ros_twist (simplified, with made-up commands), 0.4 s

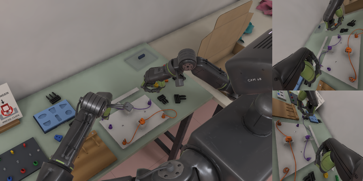R 445 -104 83, 3 2 -100, 74 67 4, 0, tips 17 40 106, 19 52 107, 7 44 68, -10 42 60, -22 41 54. L 451 112 95, 0 -8 -100, -74 67 -5, 0, tips 18 -39 106, 19 -51 107, 6 -45 62, -10 -43 56, -22 -42 51. Base. Camera -49 461 901, 48 -47 -74, -63 -77 8

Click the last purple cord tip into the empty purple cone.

right_twist: {linear: {x: 0.001, y: 0.000, z: 0.000}, angular: {x: 0.00, y: 0.00, z: 0.00}}
right_gripper: {position: 0.000}
right_thumb: {thumb_x: 0.000, thumb_y: 0.000, thumb_z: 0.000}
right_index: {index_x: 0.000, index_y: 0.000, index_z: 0.000}
right_middle: {middle_x: 0.000, middle_y: 0.000, middle_z: 0.000}
right_ring: {ring_x: 0.000, ring_y: 0.000, ring_z: 0.000}
right_little: {little_x: 0.000, little_y: 0.000, little_z: 0.000}
left_twist: {linear: {x: -0.008, y: 0.000, z: 0.000}, angular: {x: 0.01, y: 0.02, z: 0.01}}
left_gripper: {position: 0.000}
left_thumb: {thumb_x: 0.000, thumb_y: 0.000, thumb_z: 0.000}
left_index: {index_x: 0.000, index_y: 0.000, index_z: 0.000}
left_middle: {middle_x: 0.000, middle_y: 0.000, middle_z: 0.000}
left_ring: {ring_x: 0.000, ring_y: 0.000, ring_z: 0.000}
left_little: {little_x: 0.000, little_y: 0.000, little_z: 0.000}
cmd_vel: {linear: {x: 0.000, y: 0.000}, angular: {z: 0.000}}
